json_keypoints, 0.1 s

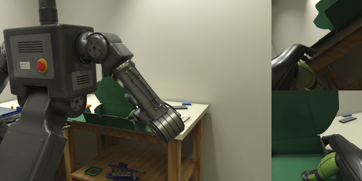R 421 -92 817, 26 76 -59, 96 -16 22, 78, tips 26 2 125, 24 96 125, 6 94 125, -10 41 65, -21 39 58. L 265 224 719, 90 -6 -44, -43 3 -90, 96, tips 15 12 123, 21 -105 124, 4 -105 126, -13 -89 124, -27 -78 110. Base. Camera -601 -675 1184, 87 47 -18, 47 -88 -3
{"right": {"points": [390.1, -183.6, 888.0, 374.0, -84.1, 806.5, 468.6, -99.5, 828.1], "thumb": [25.7, 1.6, 124.6], "index": [24.0, 95.9, 125.3], "middle": [6.4, 93.6, 125.2], "ring": [-9.8, 40.7, 64.8], "little": [-20.9, 39.2, 58.4]}, "left": {"points": [156.8, 231.6, 771.6, 239.4, 225.7, 667.2, 289.7, 222.8, 771.7], "thumb": [15.0, 12.2, 123.0], "index": [21.0, -105.3, 124.4], "middle": [4.0, -105.5, 125.8], "ring": [-12.9, -88.8, 123.8], "little": [-26.8, -77.9, 109.7]}, "base": [0.0, 0.0, 0.000]}

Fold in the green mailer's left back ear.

{"right": {"points": [388.7, -182.1, 880.6, 372.6, -83.7, 797.2, 468.8, -99.7, 819.9], "thumb": [15.0, -1.2, 124.7], "index": [23.9, 93.6, 125.8], "middle": [6.4, 93.5, 125.2], "ring": [-9.9, 40.6, 64.9], "little": [-21.0, 39.2, 57.7]}, "left": {"points": [156.8, 231.7, 771.6, 239.4, 225.8, 667.1, 289.8, 222.9, 771.6], "thumb": [15.1, 12.2, 123.3], "index": [21.3, -106.1, 124.4], "middle": [3.9, -105.9, 125.8], "ring": [-12.4, -106.3, 121.5], "little": [-27.8, -100.4, 104.6]}}
